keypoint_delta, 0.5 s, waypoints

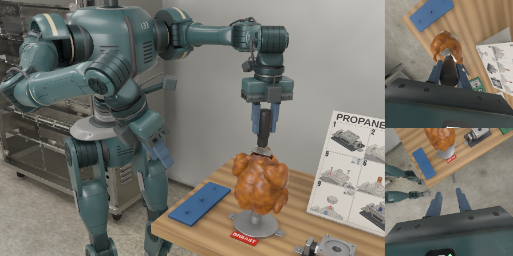R -60 338 672, 37 88 29, 62 0 -79, 34. L 175 343 845, 0 100 0, 98 0 20, 32. Base. Camera 1468, 0 38 93, 100 -1 0

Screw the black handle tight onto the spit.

R500501498500497504501499504 L499500499516500508487501499 B500500500
